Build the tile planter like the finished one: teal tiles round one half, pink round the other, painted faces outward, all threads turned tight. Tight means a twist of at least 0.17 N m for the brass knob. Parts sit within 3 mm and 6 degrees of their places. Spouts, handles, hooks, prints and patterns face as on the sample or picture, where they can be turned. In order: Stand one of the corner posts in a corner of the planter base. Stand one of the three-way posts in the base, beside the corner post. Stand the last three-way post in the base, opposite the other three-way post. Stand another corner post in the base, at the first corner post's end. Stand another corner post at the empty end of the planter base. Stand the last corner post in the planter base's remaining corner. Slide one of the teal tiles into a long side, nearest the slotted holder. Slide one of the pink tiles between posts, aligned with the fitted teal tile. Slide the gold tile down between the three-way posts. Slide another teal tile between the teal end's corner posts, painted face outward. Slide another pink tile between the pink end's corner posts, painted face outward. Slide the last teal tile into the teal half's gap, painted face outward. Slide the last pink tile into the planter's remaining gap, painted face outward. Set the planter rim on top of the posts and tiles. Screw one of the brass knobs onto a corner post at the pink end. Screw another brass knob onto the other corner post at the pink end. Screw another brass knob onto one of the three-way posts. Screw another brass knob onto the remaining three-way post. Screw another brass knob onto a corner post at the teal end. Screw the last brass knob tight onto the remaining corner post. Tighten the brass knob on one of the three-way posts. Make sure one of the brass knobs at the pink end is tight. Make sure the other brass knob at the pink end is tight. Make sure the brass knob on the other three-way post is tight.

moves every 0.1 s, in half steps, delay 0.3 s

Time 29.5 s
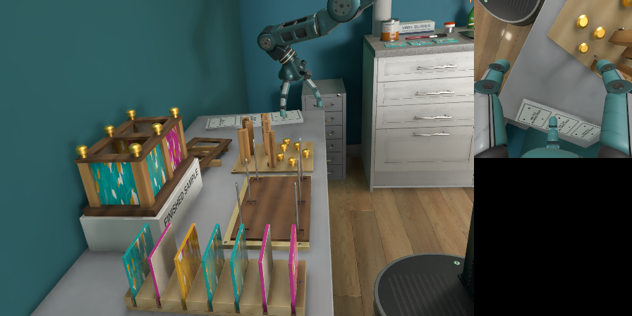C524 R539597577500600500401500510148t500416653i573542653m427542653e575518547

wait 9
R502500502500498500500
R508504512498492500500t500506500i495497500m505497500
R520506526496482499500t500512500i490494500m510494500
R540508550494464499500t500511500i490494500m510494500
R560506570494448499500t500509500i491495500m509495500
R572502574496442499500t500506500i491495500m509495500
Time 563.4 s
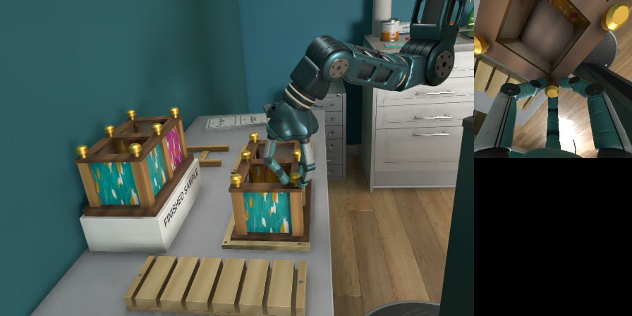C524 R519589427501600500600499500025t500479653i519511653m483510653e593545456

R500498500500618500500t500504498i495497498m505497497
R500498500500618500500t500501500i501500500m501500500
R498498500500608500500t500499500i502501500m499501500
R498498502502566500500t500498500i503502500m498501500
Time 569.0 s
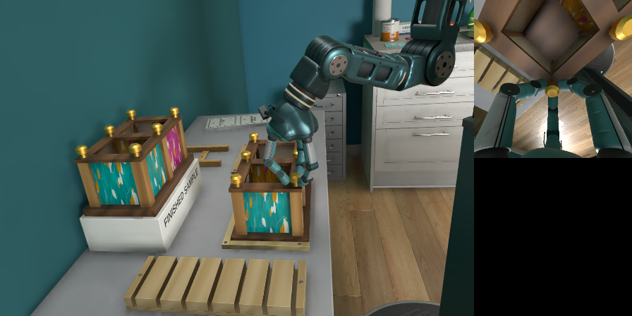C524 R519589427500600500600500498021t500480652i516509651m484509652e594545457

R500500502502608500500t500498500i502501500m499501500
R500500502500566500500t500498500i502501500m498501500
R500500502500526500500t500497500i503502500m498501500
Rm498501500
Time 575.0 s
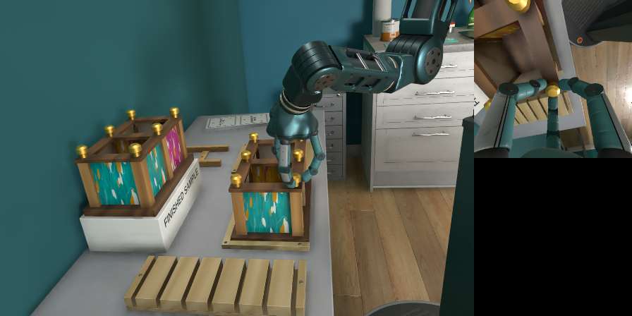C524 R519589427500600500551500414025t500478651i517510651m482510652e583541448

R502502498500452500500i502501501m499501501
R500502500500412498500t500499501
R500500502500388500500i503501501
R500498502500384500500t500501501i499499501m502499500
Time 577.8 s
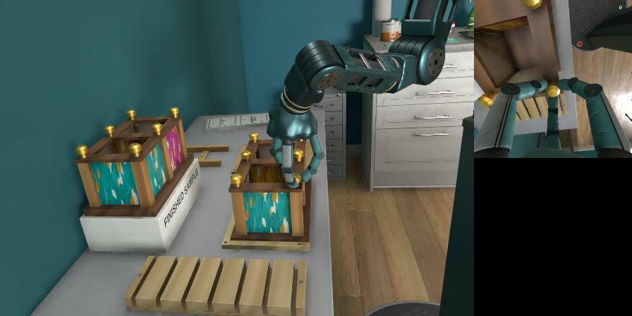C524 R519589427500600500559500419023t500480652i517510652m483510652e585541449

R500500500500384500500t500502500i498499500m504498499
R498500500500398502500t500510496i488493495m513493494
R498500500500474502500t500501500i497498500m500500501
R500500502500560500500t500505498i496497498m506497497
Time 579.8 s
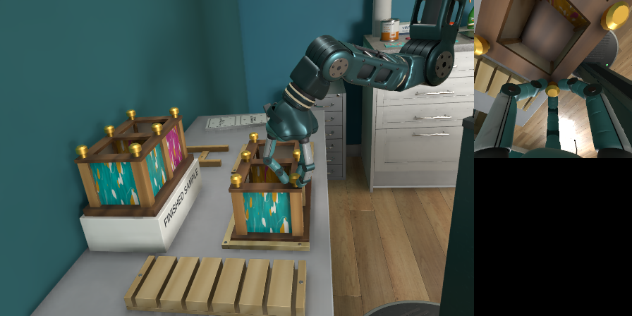C524 R519589427500600500598500480021t500481652i516509651m484510652e593545456

R500498502502572500500t500498501i502501501m498501501
Rt500497500i502501500m498501500
R500500500500504500500t500497500i503502500m498501500
Rt500497500
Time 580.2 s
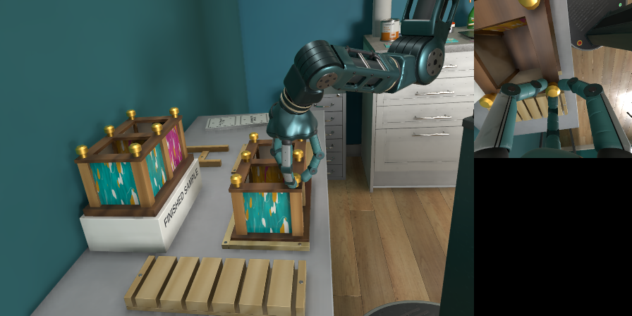C524 R519589427500600500554500416023t500480652i517510652m482510653e584541449

Rm498501500
R500500500500492500500
R500500498500454500500i501501501
R500502498500410500500
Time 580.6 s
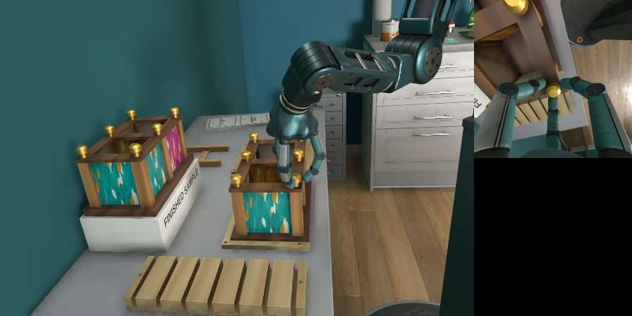C524 R519589427500600500550500413029t500477653i519511652m480511653e582540448

R500500500500388500500
R502498502500384500500t500503500i498499500m503498500
R502498502498382500500t500505500i495497500m505497500
R500500502498398502500t500505500
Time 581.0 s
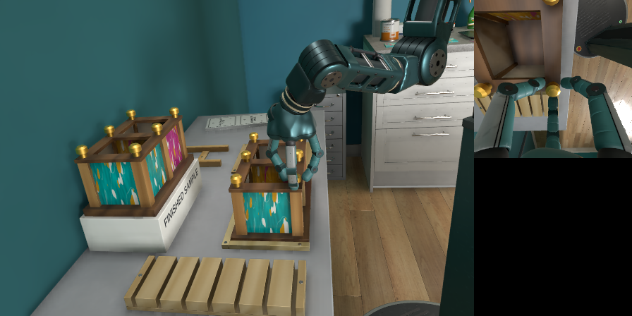C524 R519589427501600500581500441031t500476653i521512653m479512653e586542450

R498500500500476502500t500505498i493496497m507496497
R500502500500560500500t500507496i491495495m509495495
R500500500500608500500t500504497i495497497m506496496
R500500500500618500500t500502499i498499499m503498498
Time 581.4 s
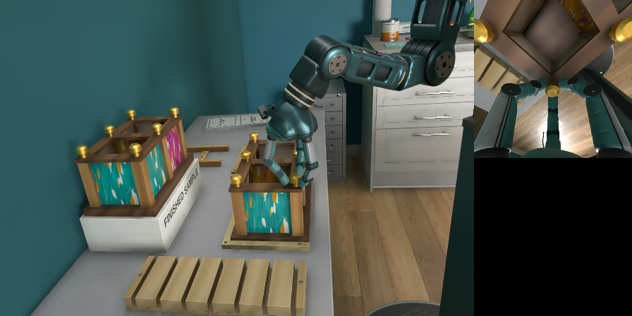C524 R519589427500600500599500510023t500480653i517510653m483510653e594545457

R498498500502618500500t500501500i499500500m501499500
R498498500502602500500t500500501i501500501m499500501
R498498500502526500500t500499500i501501500m499501500
R500500500500440500500t500498500i502501500m499501500
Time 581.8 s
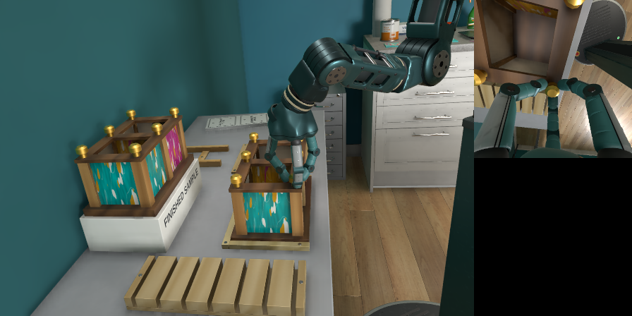C524 R519589427501600499581499442022t500480652i516509652m483510652e589543453

R502500500500392500500t500497500i502501500m498501500
R502500502500382500500t500503500i500500501m502499500
R500500502500382500500t500503499i496498498m504498498
R498500502500398502500t500509497i489493495m511493495
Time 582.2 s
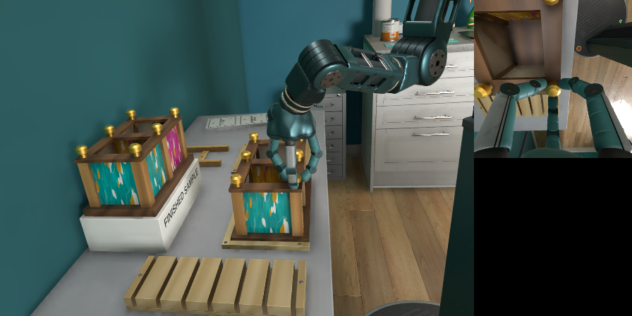C524 R519589427501600500581499441026t500478652i518510652m482510652e586542450

R498500500500476502500t500512495i485491492m515491492
R500500500500560500500t500511495m515491492
R500500500500606500500
R500500500500618500500t500506497i492495496m509495495
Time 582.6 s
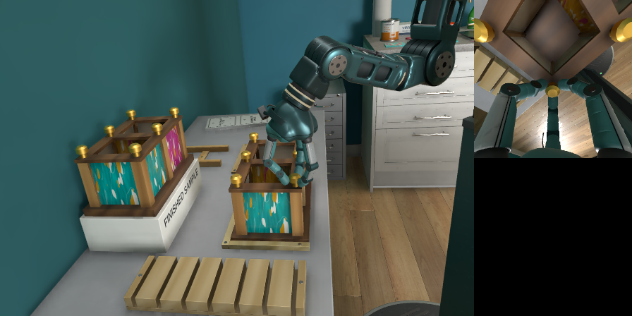C524 R519589427500600500599500510021t500481652i515509651m484509652e594545457

R500498500500618500500t500502499i497498499m503498499
R498498500500604502500t500499500i501500500m499500500
R498498500500526502500i501501500m499501500
R500500500500440500500t500498500i502501500m499501500
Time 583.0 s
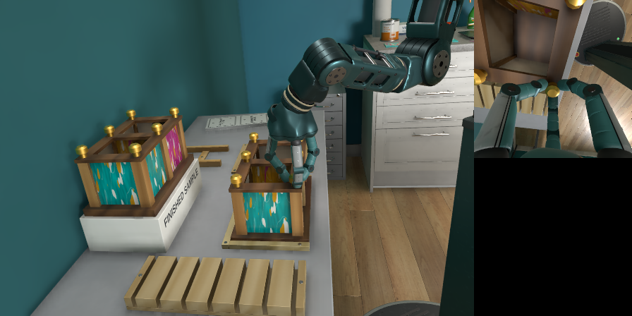C524 R519589427501600500581499442020t500481652i515509651m484509652e589543453

R502500500500392498500t500498500m498501500
R502500502500384500500t500502501i501500501m501499501
R500500502500384502500t500503499i496498498m504498498
R498500500500398502500t500511495i486492493m514492493
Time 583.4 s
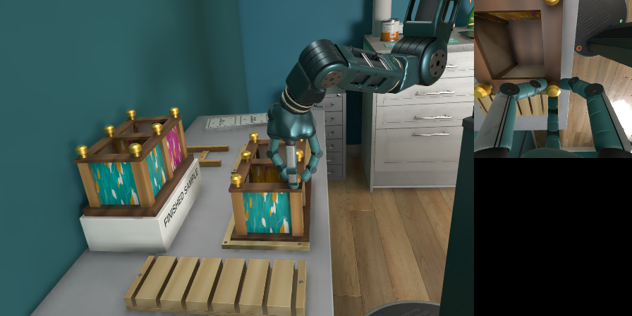C524 R519589427501600500581499441025t500479652i518510652m482510652e587542451

R498500500500474502500t500517491i478487487m522488487
R500498500500560500500i481489489m520488488
R500498500500606500500t500512494i484491491m517490490
R500498500500618500500t500507497i491495495m510494495
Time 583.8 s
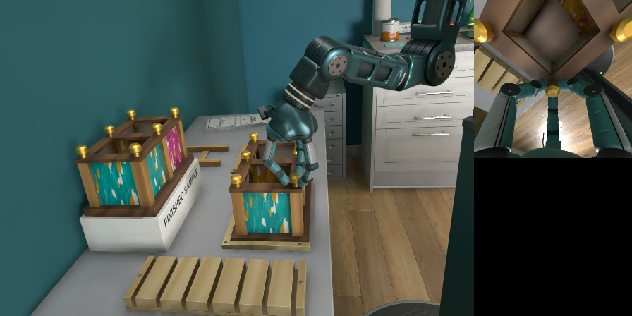C524 R519589427501600500599499510020t500481651i515509651m484509651e594545457

R500498500500620500500t500503499i497498499m504498499
R498498502502604500500t500500499i501500500m499500500
R498498502502526500500t500499500m499501500
R500500500500440500500t500498500i501501500m499501500
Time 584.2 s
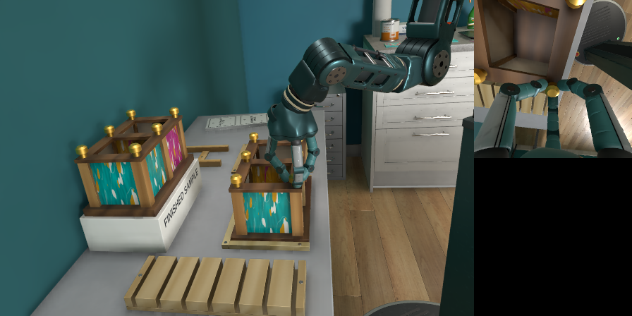C524 R519589427501600499582499442020t500481651i515509651m484509651e589543453

R502500500500394500500m499501499
R502500502500384500500t500500501i502501501m501499501
R500500502500384500500t500503501m503498501
R498500500500398502500m502499501
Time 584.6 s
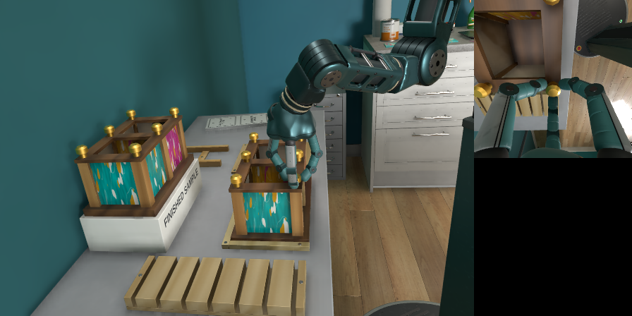C524 R519589427501600499581499441024t500479651i518510652m483510652e587542451

R498500500500476502500t500500499i499500500m501500500
R502500500500560500500t500507496i488493494m511493493
R502500500500606500500t500515492i479488488m522488486
R500500500500618500500t500521489i475485483m526485482
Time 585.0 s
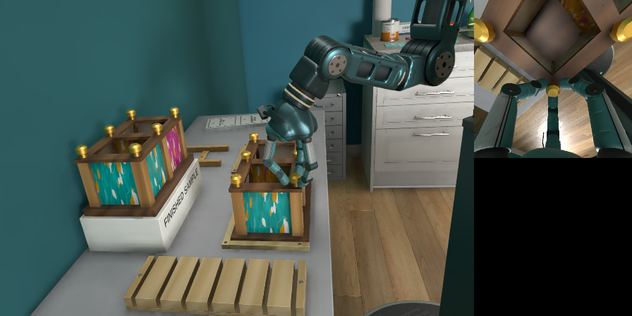C524 R519589427500600500599500511024t500480653i519511652m483510653e594545457

R498498500500620500500t500519491i480488488m522487486
R498498502502612500500t500521489i478487486m524486484
R498498502502572500500t500522488i477486484m525485483
R500498502500530500500
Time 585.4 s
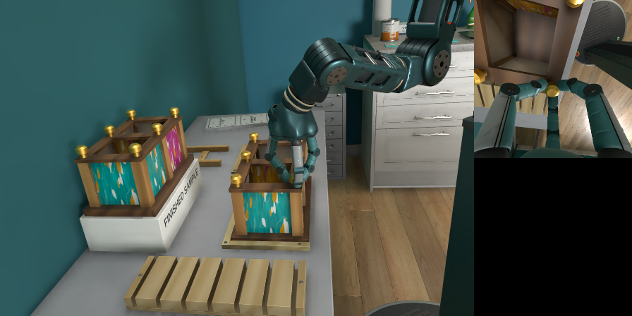C524 R519589427500600499581499442019t500481651i514508650m486508651e589543453

Ri476486484m525485483
R500498502500502500500
Rt500516492i482489489m519488488
R500498502500498500500t500506498i493496497m507496497
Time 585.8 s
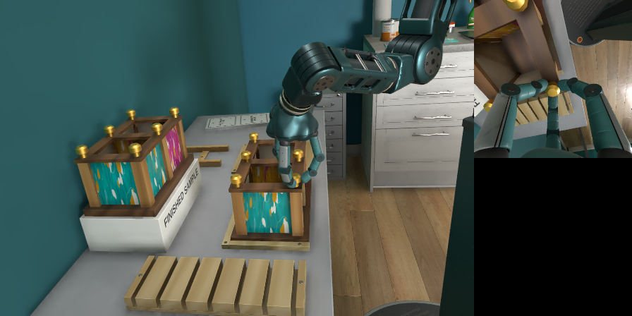C524 R519589427500600500551500414018t500481651i515509651m486508651e583540448

R500498502500490500500t500499500i501500500m499500500
R500500502498454500500t500499500
R500500502498414500500t500498499i501501499m499501499
R502500502500392500500t500498499i501501499m499501499
